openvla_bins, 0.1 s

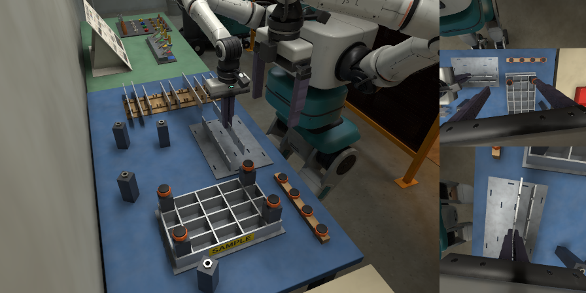R 25 -78 1023, 0 76 65, -93 23 -27, 4. L 127 -94 714, 0 77 64, 48 56 -67, 128. Base. Camera 687, 0 -76 -64

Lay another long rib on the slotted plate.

129 134 132 128 128 128 0 128 128 128 128 128 128 255 128 128 128
